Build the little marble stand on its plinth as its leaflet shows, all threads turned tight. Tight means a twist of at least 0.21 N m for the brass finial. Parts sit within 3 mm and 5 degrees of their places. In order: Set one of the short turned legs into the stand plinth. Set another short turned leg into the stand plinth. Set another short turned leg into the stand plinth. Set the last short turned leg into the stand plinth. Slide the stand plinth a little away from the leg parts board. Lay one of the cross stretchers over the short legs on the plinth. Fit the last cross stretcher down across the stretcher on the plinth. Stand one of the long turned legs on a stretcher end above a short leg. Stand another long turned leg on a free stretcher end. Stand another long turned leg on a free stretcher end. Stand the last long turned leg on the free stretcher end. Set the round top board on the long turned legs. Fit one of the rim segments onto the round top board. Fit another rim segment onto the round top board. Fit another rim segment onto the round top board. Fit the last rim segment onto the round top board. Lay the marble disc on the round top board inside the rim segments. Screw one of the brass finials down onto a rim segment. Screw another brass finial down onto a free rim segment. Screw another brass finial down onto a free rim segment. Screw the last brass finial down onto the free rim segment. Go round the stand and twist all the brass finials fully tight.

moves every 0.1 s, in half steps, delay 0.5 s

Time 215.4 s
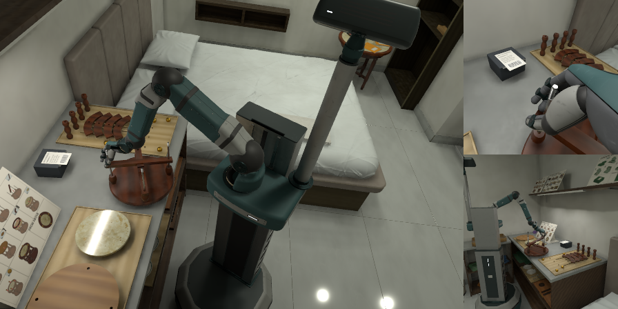C545 R392769494458586470453508588019t515530624i524564626m506563625e466645469

R499496496497500496500m500508503
R500490500497502496500m501507502
R503486510
R517486518500504498500m501497498
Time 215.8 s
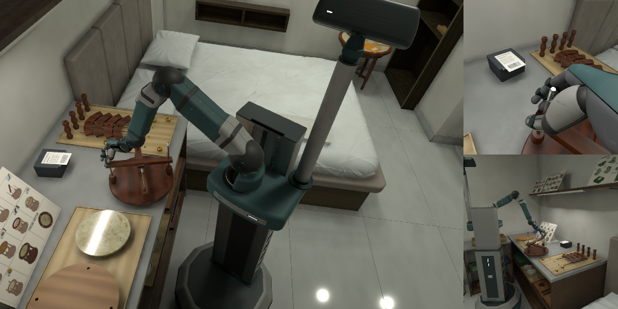C545 R392769494458586470453508588019t515530624i524564626m505563626e466645469

R535490519500506500500m500495498
R553494519502506500500t500490500i500510500m500504498
R567502521504504497500t500488500i500512500m500509499
R580508523507502495500
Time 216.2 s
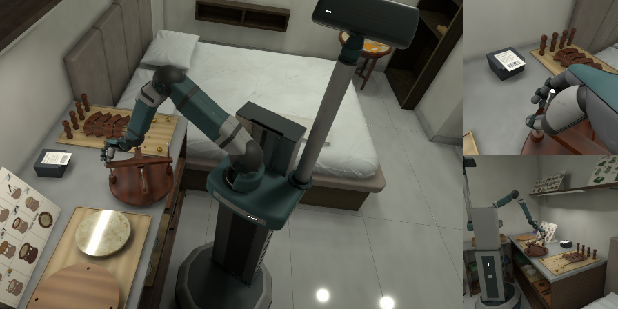C545 R393767495459586469454511588023t515530624i524564626m506571628e468643469

R591512528511500494500
R595514530511500494500
R595516530511502494500
R588514526511502492500
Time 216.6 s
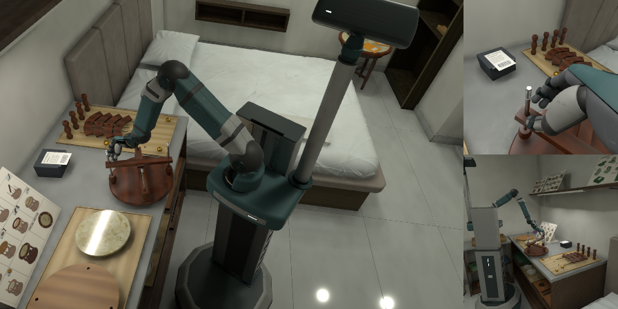C545 R405766500459587472458509590038t515521625i524573626m506574626e472639472

R576512522509502493500
R559510518507502495500
R540508513
R521504507504500497500
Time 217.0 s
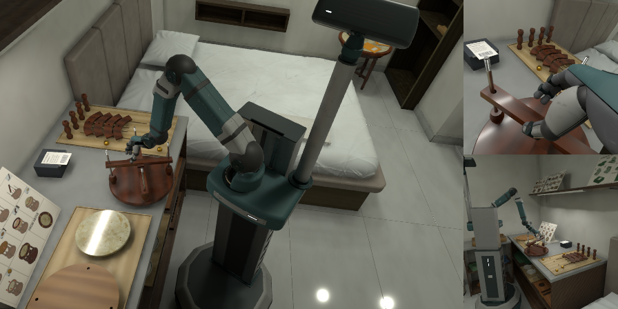C545 R422769505462590479459504591043t515518624i524576626m506577626e477637477

R509502505
hold
hold
hold
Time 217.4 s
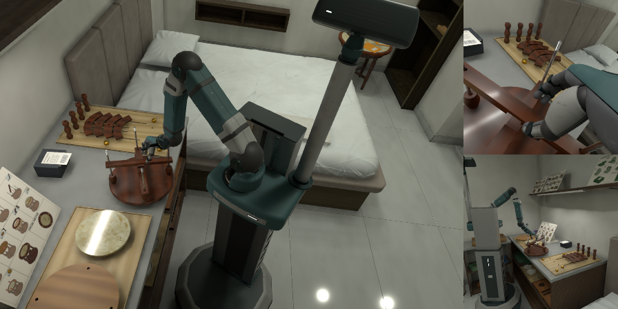C545 R435771509465592484460500592043t515518624i524576626m506577626e480637481

R500506500
R500516500
R500530500
R500536500
R500532500
